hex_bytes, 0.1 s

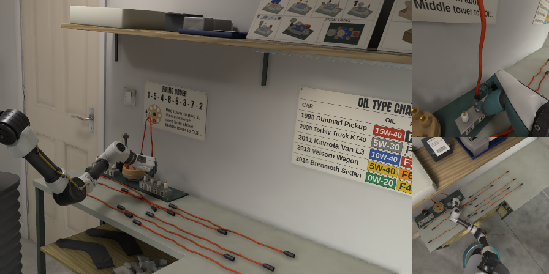R -204 691 1994, 22 77 60, 98 -18 -13, 3, tips 17 34 125, 16 58 126, 7 45 63, -10 43 55, -22 42 51. Base. Camera 1595, 2 25 97, 100 -6 0

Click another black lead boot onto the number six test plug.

7F97FF8077F27FD7F2FFF80781C7E58067E67E6800800800800800800800800800800800800
